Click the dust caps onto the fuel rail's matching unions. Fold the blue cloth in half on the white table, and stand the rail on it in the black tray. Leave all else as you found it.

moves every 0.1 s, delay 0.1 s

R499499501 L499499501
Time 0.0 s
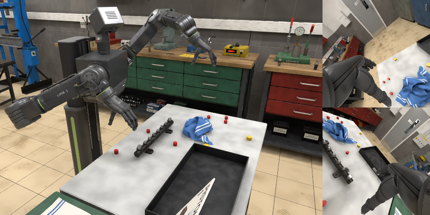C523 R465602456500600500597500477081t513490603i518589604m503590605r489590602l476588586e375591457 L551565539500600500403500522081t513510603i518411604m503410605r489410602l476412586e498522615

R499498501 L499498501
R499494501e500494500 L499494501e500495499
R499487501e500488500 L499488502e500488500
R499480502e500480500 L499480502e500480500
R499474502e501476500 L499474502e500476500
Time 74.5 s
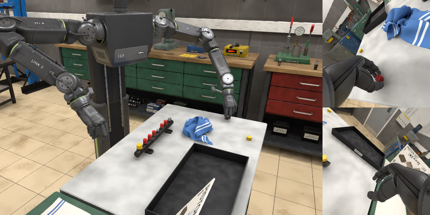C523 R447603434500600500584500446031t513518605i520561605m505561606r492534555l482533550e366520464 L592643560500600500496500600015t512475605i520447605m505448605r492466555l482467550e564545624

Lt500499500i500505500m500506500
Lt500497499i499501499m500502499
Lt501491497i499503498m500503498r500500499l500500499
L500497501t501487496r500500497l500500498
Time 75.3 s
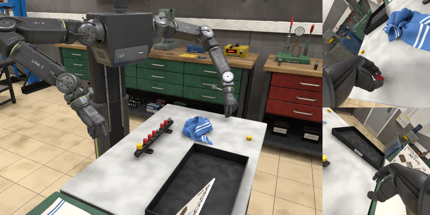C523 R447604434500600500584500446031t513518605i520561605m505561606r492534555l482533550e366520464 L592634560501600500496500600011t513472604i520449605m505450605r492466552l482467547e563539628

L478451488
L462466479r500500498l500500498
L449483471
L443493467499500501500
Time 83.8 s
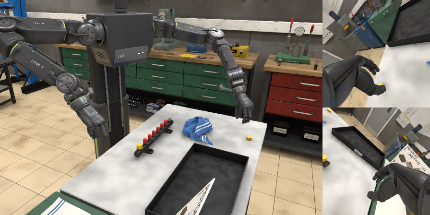C523 R447604434500600500584500446031t513518605i520561605m505561606r492534555l482533550e366520464 L600623505499600500460499592038t513486605i520436605m505436605r492466555l482468549e571544590

L521529501
L507522501
L501512501
hold
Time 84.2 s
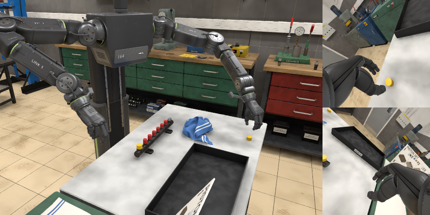C523 R447604434500600500584500446031t513518605i520561605m505561606r492534555l482533550e366520464 L606630505500600500458500591038t513486605i520436605m505436605r492466555l482468549e570549585

hold
hold
hold
hold
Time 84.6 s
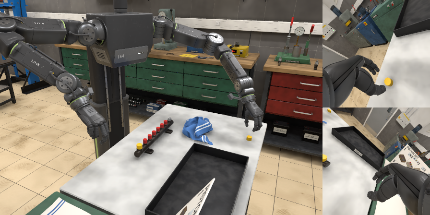C523 R447604434500600500584500446031t513518605i520561605m505561606r492534555l482533550e366520464 L606631505500600500458500591038t513486605i520436605m505436605r492466555l482468549e570549585

hold
L498499501
hold
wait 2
L499512500
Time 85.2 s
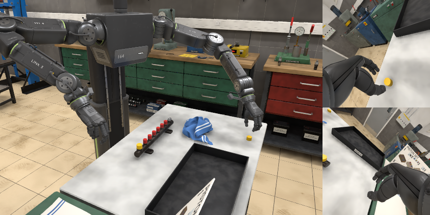C523 R447604434500600500584500446031t513518605i520561605m505561606r492534555l482533550e366520464 L605631505500600500458500591038t513486605i520436605m505436605r492466555l482468549e570549585

L499525500
L499534499
L500533500
L499522500
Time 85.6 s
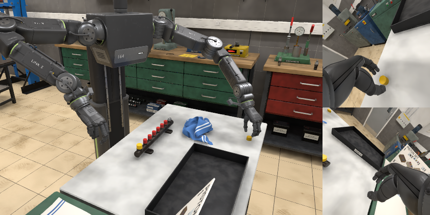C523 R447604434500600500584500446031t513518605i520561605m505561606r492534555l482533550e366520464 L605642504500600500458500591038t513486605i520436605m505436605r492466555l482468549e567556581

hold
hold
L500499501
hold
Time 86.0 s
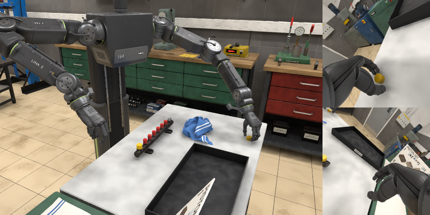C523 R447603434500600500584500446031t513518605i520561605m505561606r492534555l482533550e366520464 L605643505500600500458500591038t513486605i520436605m505436605r492466555l482468549e566558580

hold
Lt500497500i500503500m500502500
Lt500494500i500505500m500504500
Lm500504500
Lt500495500i500505500m500504500
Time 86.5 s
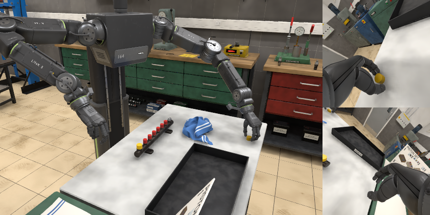C523 R447604434500600500584500446031t513518605i520561605m505561606r492534555l482533550e366520464 L605643505500600500458500591030t513481605i520440605m505439605r492466555l482468549e566558580

Lt500495500i500505500m500504500
Lt500495500i500505500m500504500
Lt500495500i500505500m500504500
Lt500495499i500505500m500504500
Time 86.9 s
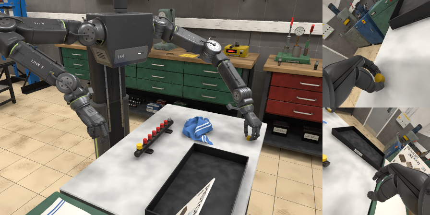C523 R447604434500600500584500446031t513518605i520561605m505561606r492534555l482533550e366520464 L605643505500600500458500591020t513477605i520445606m505444605r492466555l482468549e566558580

Lt500499500i500500499m500504501
Lt500498499i500502499m499500500
Lt501493498i499504499m500501499l500499500
Lt501488497i499506499m500503498r500500497l500499498
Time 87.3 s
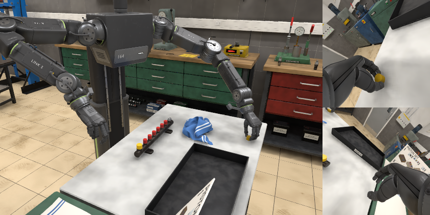C523 R447604434500600500584500446031t513518605i520561605m505561606r492534555l482533550e366520464 L605643505500600500458500591019t512476605i520445605m505445605r492466555l482468549e566558580

L499497501
L499485501
L499469501t501491498r499500498l501500498e509477510
L498453501r499500498e512467516
